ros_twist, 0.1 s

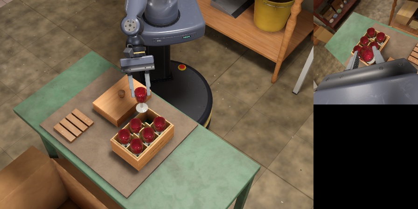R 550 -164 204, 73 -3 -69, -5 -100 -1, 41. Base. Camera 1408 -242 1260, -60 9 -79, 18 98 -2

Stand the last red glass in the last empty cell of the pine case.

twist: {linear: {x: 0.055, y: 0.043, z: 0.007}, angular: {x: 0.00, y: -0.06, z: 0.03}}
gripper: {position: 0.032}
cmd_vel: {linear: {x: 0.000, y: 0.000}, angular: {z: 0.00}}
